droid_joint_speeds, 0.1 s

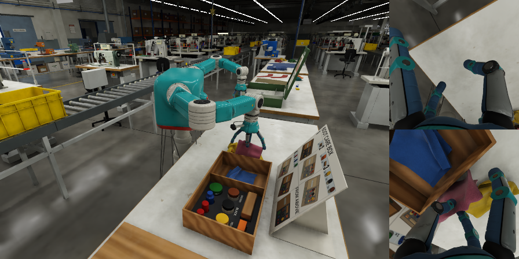R joints 59 85 -55 122 94 -87 -19, 379 -357 139, 1 1 -100, 34 94 1, 1, tips 0 -4 124, 75 0 122, 0 10 124, -75 0 122. L joints 81 82 -78 118 -83 81 53, 403 333 150, 1 1 -100, 100 0 1, 48, tips 0 31 123, 94 0 111, 0 -31 123, -97 0 108. Torso joints 433. Base. Camera 220 -1206 616, -10 90 -43, 99 11 -1

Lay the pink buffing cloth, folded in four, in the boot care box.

[-0.15, 0.18, 0.01, 0.03, 0.00, 0.14, -0.16, 1.00, 0.000, 0.000, 0.000, 0.000, 0.000, 0.000, 0.000, 0.000, 0.000, 0.000, 0.000, 0.000, 0.00, 0.00, 0.00, 0.00, 0.00, 0.00, 0.00, 0.62, 0.000, 0.000, 0.000, 0.000, 0.000, 0.000, 0.000, 0.000, 0.000, 0.000, 0.000, 0.000, 0.000, 0.000, 0.000, 0.00]
